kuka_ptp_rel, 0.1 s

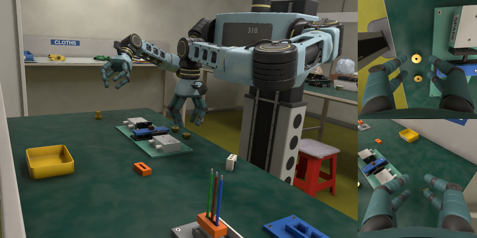R joints -39 44 49 131 92 -65 55, 405 -351 139, 65 47 -59, 59 -81 0, 25, tips 19 -21 131, 19 21 131, -19 21 131, -19 -21 131. L joints 77 12 -88 114 -102 94 88, 308 -38 59, 0 0 -100, 98 -22 0, 40, tips 18 28 131, 19 -28 131, -19 -28 131, -19 29 131. Torso joints 638. Base. Camera 934 649 319, -63 -73 -27, -77 64 6

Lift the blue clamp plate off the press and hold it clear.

R: GRIP(25.4)
L: PTP_REL {A1 1.07, A2 -1.03, A3 -0.04, A4 -2.83, A5 0.79, A6 -0.46, A7 -13.03}
L: GRIP(40.2)
